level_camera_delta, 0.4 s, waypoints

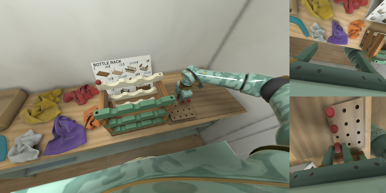R 231 528 381, 0 100 0, 20 0 -98, 24. L -530 178 242, 0 100 0, 98 0 20, 110. Base. Camera 648, 0 80 61, 100 0 0

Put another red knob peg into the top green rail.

R449368477500500500476 B500500500
